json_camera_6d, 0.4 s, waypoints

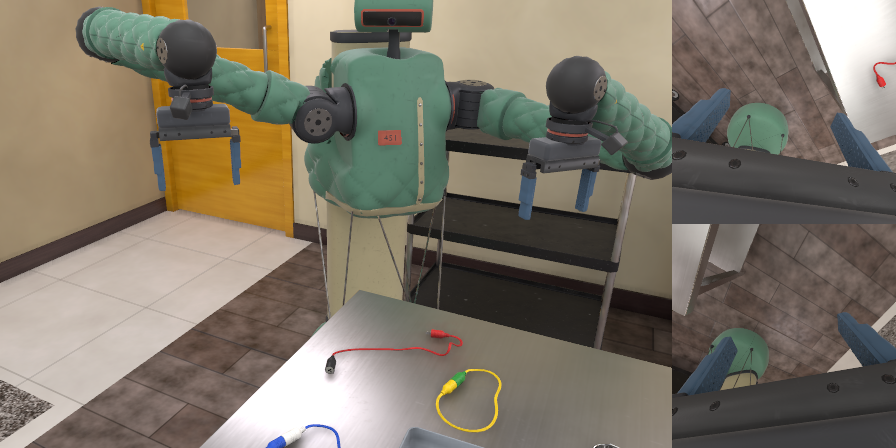R -229 -74 931, 0 94 35, -96 10 -26, 110. L 377 -29 961, -1 92 39, -94 12 -32, 110. Camera 536, 0 -93 -37
{"right": {"position": [-0.229, -0.074, 0.931], "rotation": [0.276, 0.338, -0.900, -0.961, 0.101, -0.257], "gripper": 0.110}, "left": {"position": [0.377, -0.029, 0.961], "rotation": [0.343, 0.366, -0.865, -0.939, 0.121, -0.321], "gripper": 0.110}}

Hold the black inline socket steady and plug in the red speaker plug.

{"right": {"position": [-0.151, 0.007, 0.902], "rotation": [0.133, 0.187, -0.973, -0.991, 0.033, -0.129], "gripper": 0.070}, "left": {"position": [0.311, 0.025, 0.949], "rotation": [0.610, 0.413, -0.677, -0.785, 0.195, -0.588], "gripper": 0.070}}
